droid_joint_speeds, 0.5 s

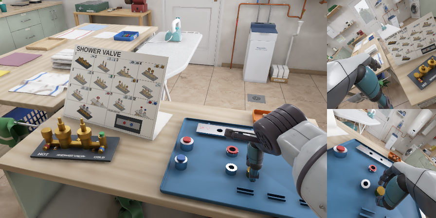R joints 143 81 -106 112 67 -62 46, 726 -479 34, -1 0 -100, 99 -15 -1, 38, tips 21 29 153, 34 87 154, 9 87 154. L joints 133 67 -58 113 81 -98 42, 674 348 314, 0 0 -100, -100 0 0, 119, tips 21 14 152, 30 -130 154, 6 -130 154. Torso joints 273. Camera 165 -341 547, 84 19 -51, 22 -98 -1

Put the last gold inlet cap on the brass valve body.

[-0.02, 0.00, 0.00, 0.00, -0.02, 0.02, 0.01, 0.70, 0.000, 0.004, 0.000, 0.000, -0.005, 0.000, 0.000, -0.005, 0.000, 0.00, 0.00, 0.00, 0.00, 0.00, 0.00, 0.00, 0.00, 0.000, 0.000, 0.000, 0.000, 0.000, 0.000, 0.000, 0.000, 0.000, 0.000]
